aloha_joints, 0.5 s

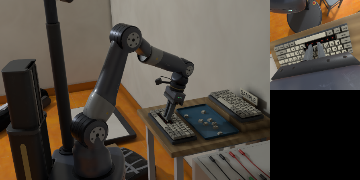R joints -37 36 82 6 82 -163, 362 262 46, -33 -12 -94, -31 95 -1, 18. Torso joints 373. Camera 300 -1347 816, -4 93 -37, 100 2 -6
[-0.653, 0.631, 1.430, 0.112, 1.425, -2.842, 0.17, 0.373]

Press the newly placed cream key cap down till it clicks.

[-0.653, 0.617, 1.419, 0.111, 1.449, -2.839, 0.07, 0.373]
